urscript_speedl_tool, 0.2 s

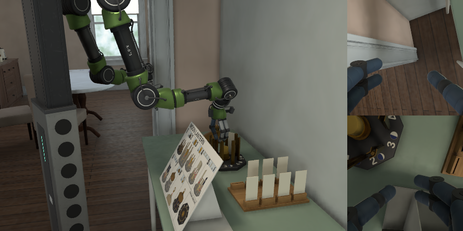R 192 501 1317, 6 99 -10, 48 -11 -87, 24, tips 0 -21 145, 12 20 147, -12 20 147. L -115 503 1941, 32 87 38, -11 43 -89, 59, tips 0 38 145, 12 -38 146, -12 -38 146. Base. Camera 682, -1 29 96, 100 2 0

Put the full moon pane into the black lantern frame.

speedl(in_tool([-0.009, -0.012, -0.010, -0.01, 0.01, 0.00]), a=5) # right
rq_move(208) # right
set_thumb([0.000, 0.000, 0.000]) # right
set_index([0.000, 0.000, 0.000]) # right
set_middle([0.000, 0.000, 0.000]) # right
speedl(in_tool([-0.015, -0.004, -0.001, 0.00, 0.01, -0.01]), a=5) # left
rq_move(135) # left
set_thumb([0.000, 0.000, 0.000]) # left
set_index([0.000, 0.000, 0.000]) # left
set_middle([0.000, 0.000, 0.000]) # left
set_base([0.044, -0.060, -0.12])
